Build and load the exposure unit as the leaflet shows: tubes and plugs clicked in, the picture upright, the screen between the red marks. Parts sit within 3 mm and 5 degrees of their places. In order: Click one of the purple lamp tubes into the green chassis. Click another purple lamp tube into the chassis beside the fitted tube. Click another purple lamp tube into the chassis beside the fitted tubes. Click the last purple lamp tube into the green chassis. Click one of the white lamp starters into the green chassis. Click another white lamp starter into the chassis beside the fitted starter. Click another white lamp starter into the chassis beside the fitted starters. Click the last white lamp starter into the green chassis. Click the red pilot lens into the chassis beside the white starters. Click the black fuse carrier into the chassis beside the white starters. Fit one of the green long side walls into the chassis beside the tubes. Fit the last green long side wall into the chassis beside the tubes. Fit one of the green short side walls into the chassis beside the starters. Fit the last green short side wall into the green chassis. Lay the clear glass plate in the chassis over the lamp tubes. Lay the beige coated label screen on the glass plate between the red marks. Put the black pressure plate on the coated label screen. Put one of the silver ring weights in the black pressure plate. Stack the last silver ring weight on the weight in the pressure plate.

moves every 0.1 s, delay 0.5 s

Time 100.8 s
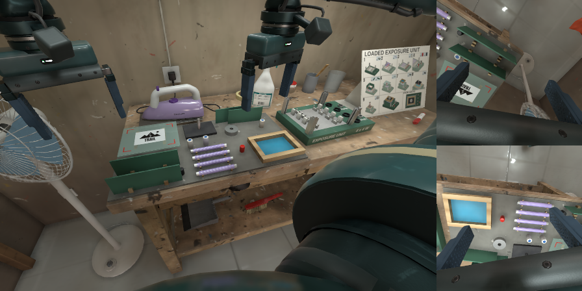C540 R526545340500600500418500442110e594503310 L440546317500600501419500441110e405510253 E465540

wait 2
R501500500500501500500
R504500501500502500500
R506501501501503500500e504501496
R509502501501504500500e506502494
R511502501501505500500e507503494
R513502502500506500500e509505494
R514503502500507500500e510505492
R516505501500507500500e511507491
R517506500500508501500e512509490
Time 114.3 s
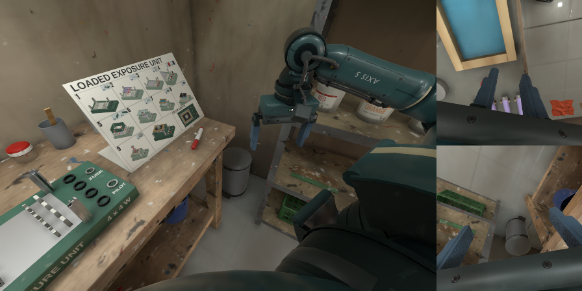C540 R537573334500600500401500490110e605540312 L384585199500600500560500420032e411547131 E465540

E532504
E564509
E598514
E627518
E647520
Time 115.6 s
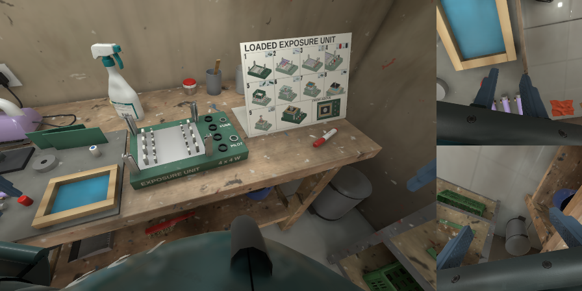C547 R604570273500600500425500567110e634537208 L401582296500600500482500402032e369544229 E512547

hold
hold
hold
hold
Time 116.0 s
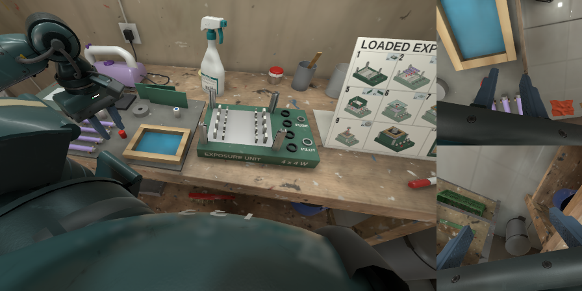C550 R613569229500600500458500591110e615536158 L435581330500600500444500417032e380543281 E535550

L490503501500497500500e499496492
L480506503500493500500e495492480
L467508505500488500500
L460510506500486500500
L455512507500484500500
L455512507500484500500e499503478
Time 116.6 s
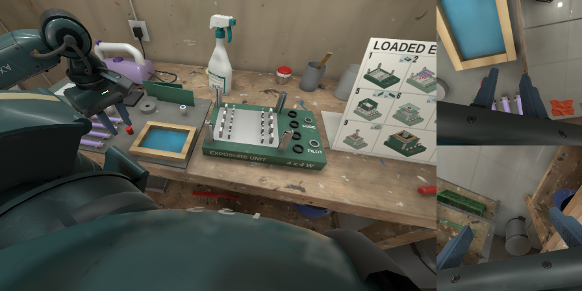C550 R613569228500600500459500591110e614536157 L436581331500600500444500417032e381543282 E536550

L460511506500486501500e499504482
L468509505500489501500
L478506504501493501500
L487503502501495500500
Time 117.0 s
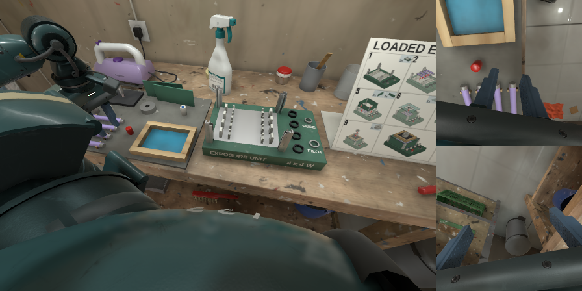C550 R613569228500600500459500591110e614536157 L422585333500600500459500409032e379541271 E536550

L492501501500497500500
L496501501
L498501501
hold
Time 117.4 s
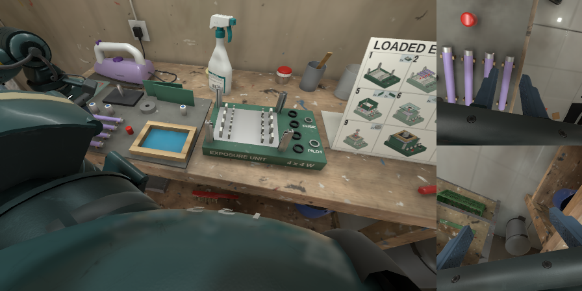C550 R613569228500600500459500591110e614536157 L407589335500600500477500403032e379541265 E536550

hold
hold
L496511501500500500493
L492521501501499500500
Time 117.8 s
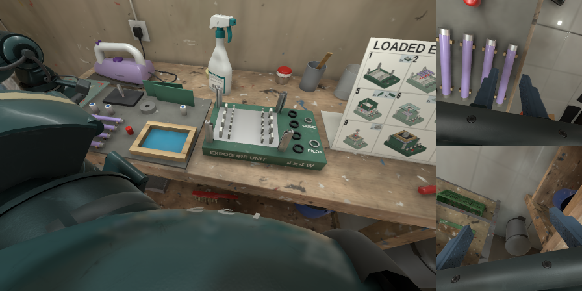C550 R613569228500600500459500591110e614536157 L404590336500600500480500402032e379541265 E536550

L491527502e500504495
L493526502e500505497
L497521501e500504499
L499516500e500503499
L500509500
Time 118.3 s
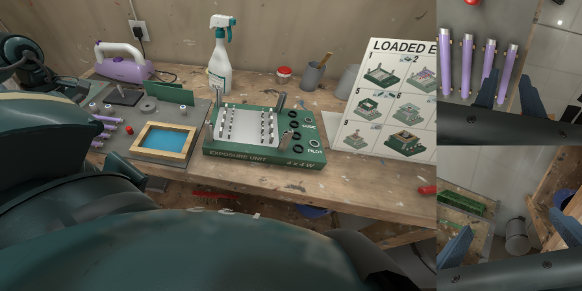C550 R613569228500600500459500591110e614536157 L403591336500600500480500402026e379541265 E536550

hold
hold
L500500500500500500475
hold
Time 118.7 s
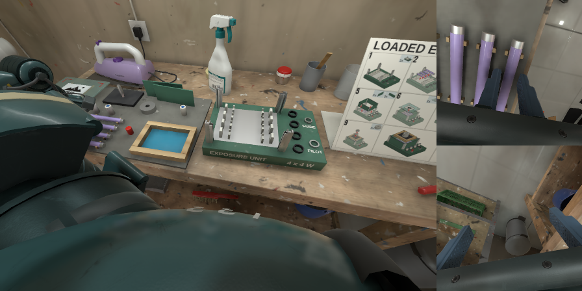C550 R613569228500600500459500591110e614536157 L400602337500600501481501402025e379543264 E536550

hold
hold
hold
hold
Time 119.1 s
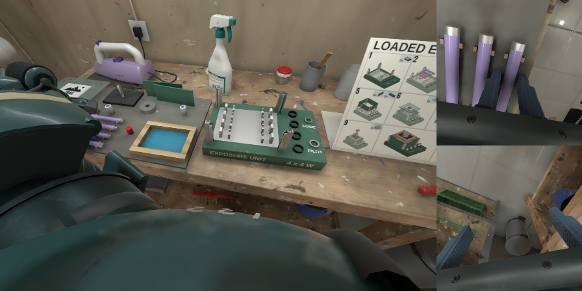C550 R613569228500600500459500591110e614536157 L400604337500600501481501402020e379543264 E536550

L501488500
L504476501
L514466503e500498508
L525464505
L538471508
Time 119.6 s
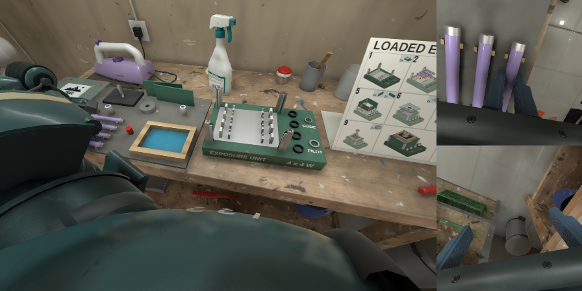C550 R613569228500600500459500591110e614536157 L400604337500600501481501402014e379543264 E536550

L546483510
L551492511e504498539
L552496511500499500500e506499541
L553498512e509498544
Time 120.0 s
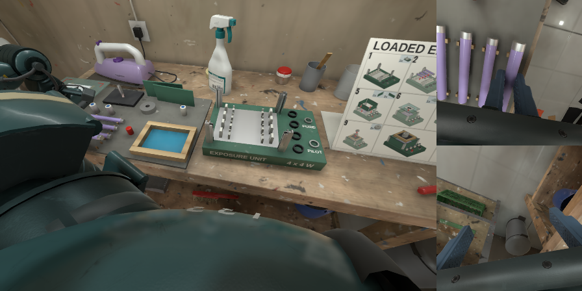C550 R613569228500600500459500591110e614536157 L404594338500600501481501402014e379543265 E536550

L553499512e513497546
L553499511
L553498511
L553499511500499500500
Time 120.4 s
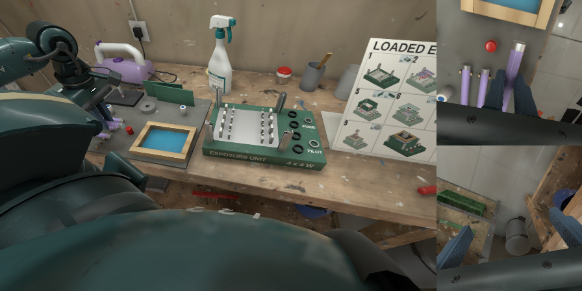C550 R613569228500600500459500591110e614536157 L426587342500600501481501402014e381540282 E536550

L553498512
L553498511
L553498511
L553499511
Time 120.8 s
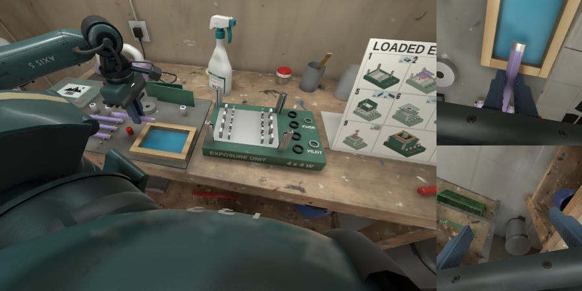C550 R613569228500600500459500591110e614536157 L448587347500600501481501402014e387539302 E536550

L553499512500499499500
L552499511
L552498511
L553498511
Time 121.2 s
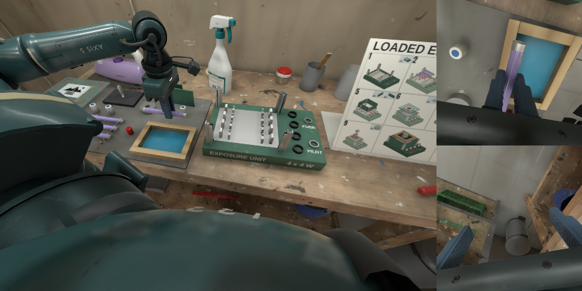C550 R613569228500600500459500591110e614536157 L467586351499600500482500402014e397537317 E536550

L553498512
L553498512501499500500e550495517
L552498511e550493513
L547498510
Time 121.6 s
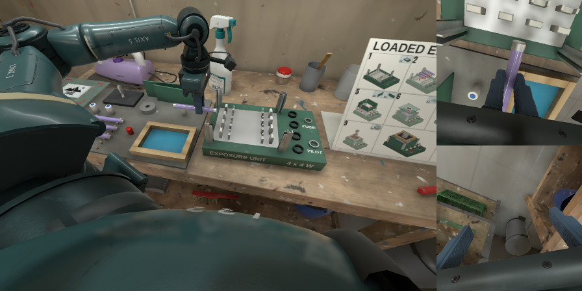C550 R613569228500600500459500591110e614536157 L492585356500600500483500401014e420535335 E536550

L540499509
L529499507
L519499504
L510500502
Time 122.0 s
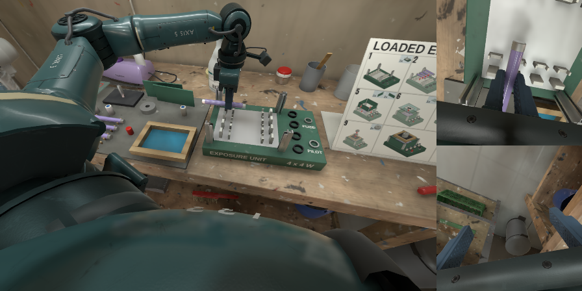C550 R613569228500600500459500591110e614536157 L511584360500600500484500401014e435534342 E536550

L506500501
hold
hold
hold
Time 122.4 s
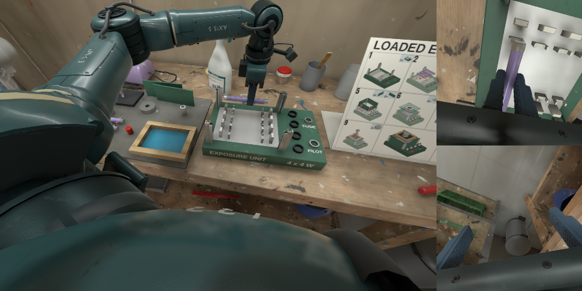C550 R613569228500600500459500591110e614536157 L527584363500600500484500401014e454533344 E536550

L500505498
L501510497
L501513497499499500500
L501512497
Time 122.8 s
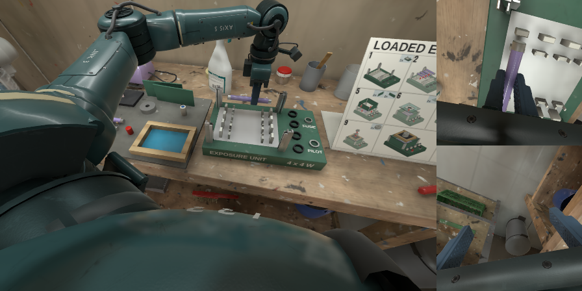C550 R613569228500600500459500591110e614536157 L528584364500600500484500401014e456533344 E536550

L501511498
L500511499
L500512500
L500514500
L500514500
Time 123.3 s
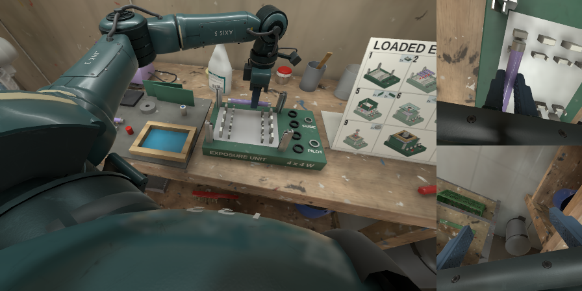C550 R613569228500600500459500591110e614536157 L529588363500600500485500401014e456535345 E536550

L500517500
L500518500
L500517500
L500511500
